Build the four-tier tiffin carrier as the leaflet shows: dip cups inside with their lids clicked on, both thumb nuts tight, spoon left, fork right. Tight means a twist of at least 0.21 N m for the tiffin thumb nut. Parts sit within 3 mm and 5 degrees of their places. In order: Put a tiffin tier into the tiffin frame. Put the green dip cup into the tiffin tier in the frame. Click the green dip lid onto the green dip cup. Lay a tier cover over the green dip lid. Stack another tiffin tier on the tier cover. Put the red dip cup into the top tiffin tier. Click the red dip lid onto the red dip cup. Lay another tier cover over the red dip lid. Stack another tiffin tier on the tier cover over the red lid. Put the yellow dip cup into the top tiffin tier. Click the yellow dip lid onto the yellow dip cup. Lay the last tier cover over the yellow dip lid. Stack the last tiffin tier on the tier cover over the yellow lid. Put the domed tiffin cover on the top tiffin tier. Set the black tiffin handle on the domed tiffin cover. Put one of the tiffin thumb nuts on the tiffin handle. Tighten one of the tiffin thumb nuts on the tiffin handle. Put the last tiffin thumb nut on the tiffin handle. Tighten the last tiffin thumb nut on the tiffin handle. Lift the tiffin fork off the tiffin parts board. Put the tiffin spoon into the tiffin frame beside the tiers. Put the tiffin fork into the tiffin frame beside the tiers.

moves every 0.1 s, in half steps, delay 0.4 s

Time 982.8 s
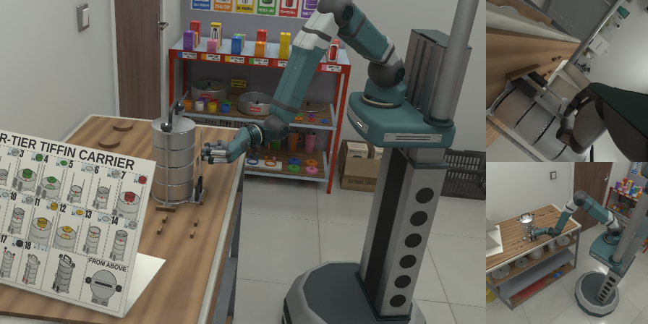C527 R476646553400510500500502400000t518534607i519554608m507544564e561558608

R501502496
R499502496
hold
R500502498
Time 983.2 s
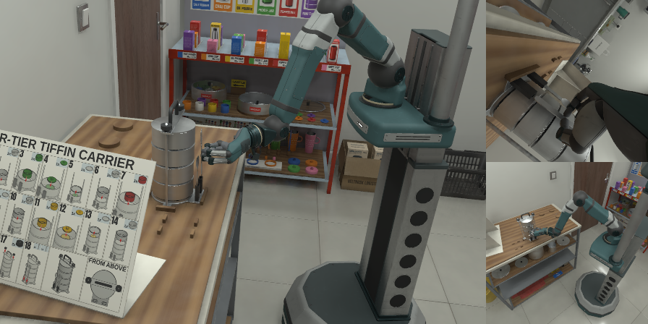C527 R476646553400510500500502400000t518534607i519554608m507544564e561558608

hold
hold
hold
hold
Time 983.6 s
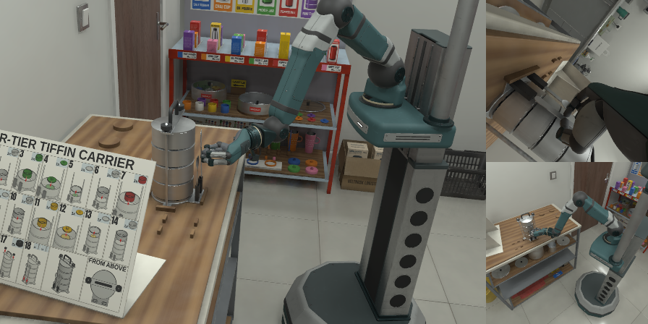C527 R476647552400510499501502400000t518534607i519554608m507544564e561559607

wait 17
R500498502
R499498504
hold
R500500502
hold
hold
hold
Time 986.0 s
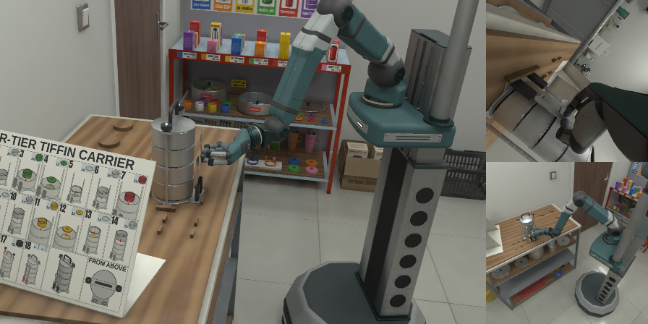C527 R476646553400510500501502400000t518534607i519554608m507544564e561559607

hold
hold
hold
hold
R500502502
R500504502
R500506500
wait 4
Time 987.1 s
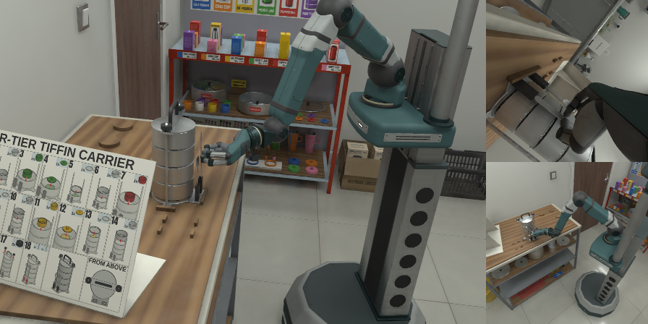C527 R476647553400510500500502400000t518534607i519554608m507544564e561559607

hold
hold
Rt500504498i500497498
hold
